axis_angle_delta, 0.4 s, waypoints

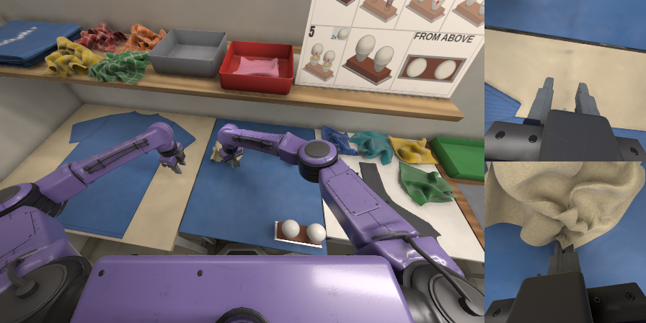R 546 49 13, 1 -1 -100, 48 -88 2, 2. L 482 275 82, 0 0 -100, -98 19 0, 34. Base. Head 0 57. Camera 119 0 695, 54 0 -84, 0 -100 0

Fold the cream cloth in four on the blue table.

right position: -1.2 -0.8 1.1; rotation: -0.66 0.74 -0.09 0.5; gripper: 0.4
left position: 0.0 -0.1 0.0
head: 0.1 0.0
